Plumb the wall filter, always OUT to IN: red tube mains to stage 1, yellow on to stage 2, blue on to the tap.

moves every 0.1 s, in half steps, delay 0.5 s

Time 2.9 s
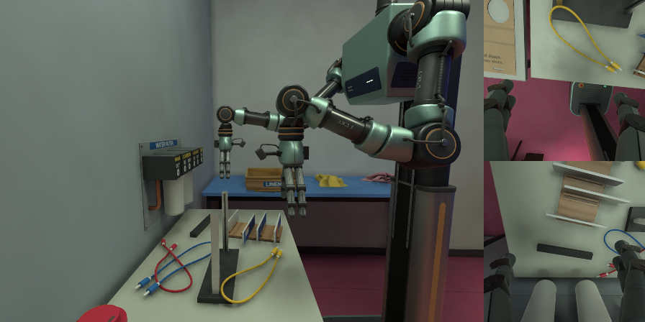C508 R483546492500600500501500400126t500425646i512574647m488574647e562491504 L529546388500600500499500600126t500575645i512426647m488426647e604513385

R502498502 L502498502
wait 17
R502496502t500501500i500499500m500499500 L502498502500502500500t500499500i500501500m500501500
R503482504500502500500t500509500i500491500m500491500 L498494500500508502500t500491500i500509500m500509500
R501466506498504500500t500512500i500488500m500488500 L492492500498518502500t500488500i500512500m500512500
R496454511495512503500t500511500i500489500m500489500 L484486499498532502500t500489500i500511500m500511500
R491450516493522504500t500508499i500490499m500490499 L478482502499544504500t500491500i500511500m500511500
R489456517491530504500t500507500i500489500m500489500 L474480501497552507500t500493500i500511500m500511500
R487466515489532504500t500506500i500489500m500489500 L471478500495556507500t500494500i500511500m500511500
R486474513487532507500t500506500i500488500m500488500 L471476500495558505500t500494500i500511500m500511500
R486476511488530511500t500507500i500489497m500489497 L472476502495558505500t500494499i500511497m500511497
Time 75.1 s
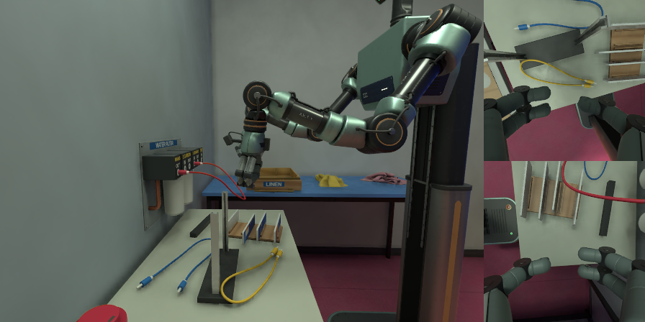C508 R509536520492597475400493505031t500475629i512524631m488523630e589504531 L507539407492599512536492593031t500525630i512476631m488476631e588506400

L519534504500484500500
L524554507500462500500
L524568509498442498500
L525584511499430494500
L523592512500426492500
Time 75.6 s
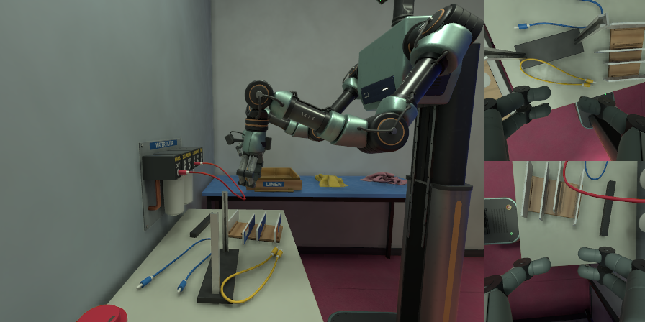C508 R508536520493597475400493505031t500475629i512524631m488523630e589504531 L507541407492599512534492594031t500525630i512476631m488476631e588506400

L527598511504424489500
L530596508504424489500
L534594507504422491500
L534584505505426493500
L533582503505426493500
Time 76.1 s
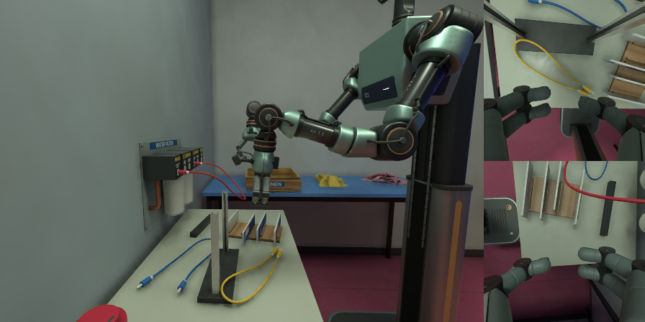C508 R509536520492597475400493505031t500475629i512524631m488523630e589504531 L513558409491599507489492599031t500525630i512476631m488476631e597513405

L527574503505436495500
L519564502504456497500
L508544500502478500500
L502522502
L502504502500498500500
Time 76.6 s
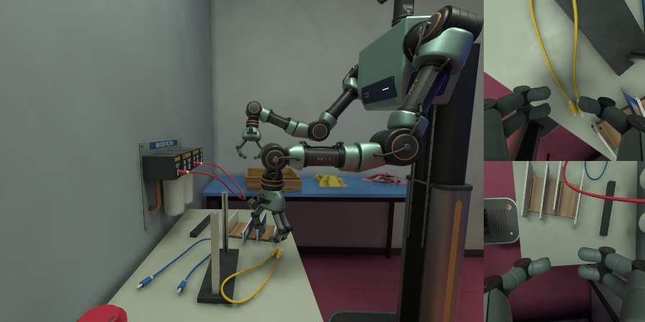C508 R509536520492597475400493505031t500475629i512524631m488523630e589504531 L520584411496600507427493568031t500525630i512476631m488476631e602515407

hold
hold
L504514499499500496500
L506528501496502491500
L506536501496502491500
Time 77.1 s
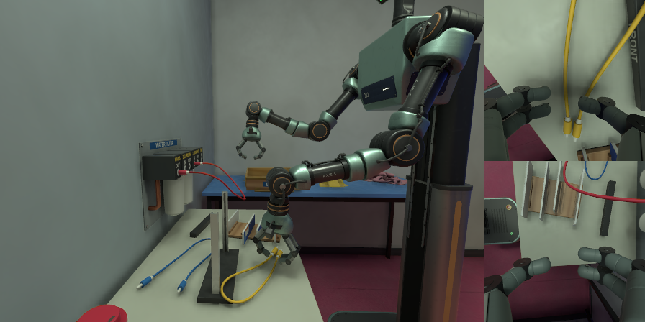C508 R509536520492597475400493505031t500475629i512524631m488523630e589504531 L523596411496600508411493545031t500525630i512476631m488476631e602515407

L510536498497500495500
L524524489
L536504485
L541494481
L536486486
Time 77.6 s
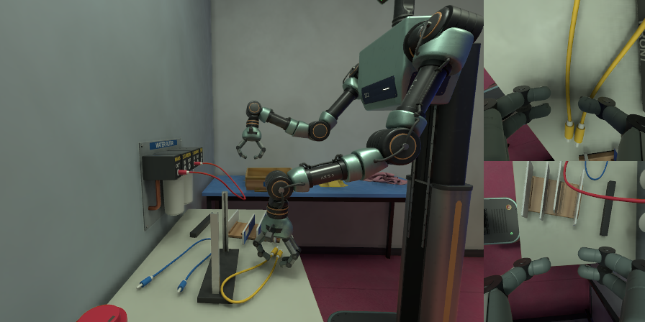C508 R509536520492597475400493505031t500475629i512524631m488523630e589504531 L524602411501600506411499545031t500525630i512476631m488476631e598513408

L524470505504502497500
L514456528507506496500
L510462551511510494500
L517476564513510493500
L516486558511508494500
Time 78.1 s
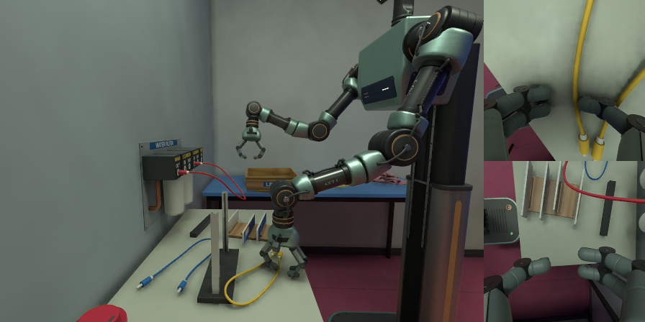C508 R509536520492597475400493505031t500475629i512524631m488523630e589504531 L531604408502600505411500545031t500525630i512476631m488476631e605516406

L514492538507508494500
L508494519
hold
L502498500
hold
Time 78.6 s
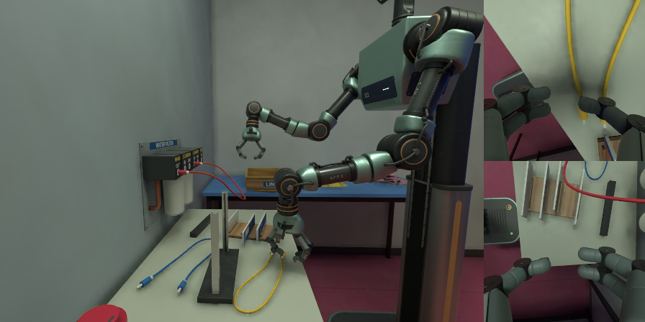C508 R509536520492597475400493505031t500475629i512524631m488523630e589504531 L536596420508599514414500551031t500525630i512476631m488476631e609518410

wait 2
L498500502501494504500
L495502505502486510500
L491504508501480514500
L489504508502474518500
L491504508501478516500
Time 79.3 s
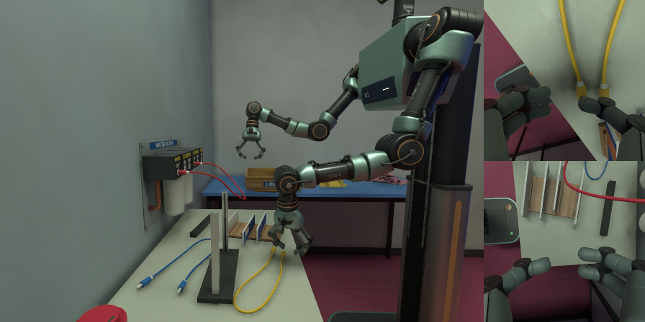C508 R509536520492597475400493505031t500475629i512524631m488523630e589504531 L537596423509598515415500553031t500525630i512476631m488476631e609518412

L493502506500484512500
L497500505499490506500
hold
hold
hold
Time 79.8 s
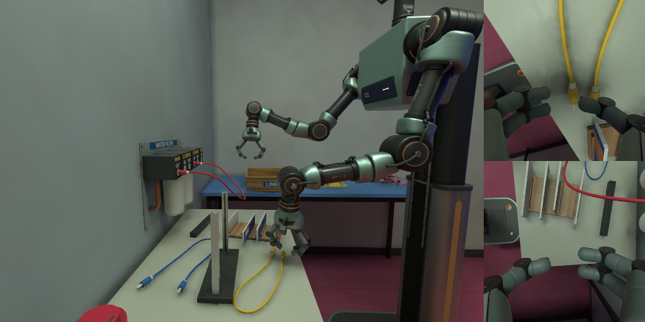C508 R509536520492597475400493505031t500475629i512524631m488523630e589504531 L534597424496599517408490539031t500525630i512476631m488476631e614519412

L502498500
hold
L502500498
hold
hold
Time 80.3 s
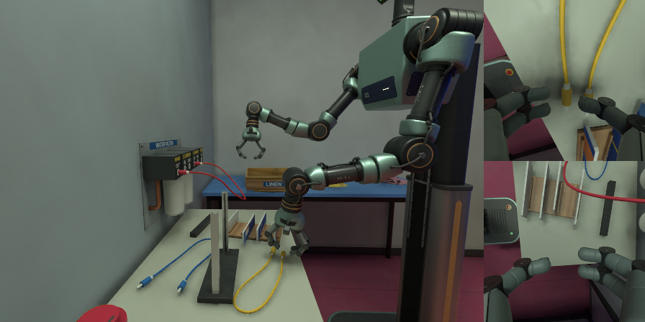C508 R509536520492597475400493505031t500475629i512524631m488523630e589504531 L533597425491598516407486533031t500525630i512476631m488476631e616520413

hold
L498504502502498500500t500494500i500505500m500505500
L495512505504496497500
L495520505504494497500i500505500m500505500
L497524505504496497500t500497500i500505500m500505500
L499524506502498498500i500505500m500505500
L501520504t500498500i500505500m500505500
L503510504t500497500i500505500m500505500
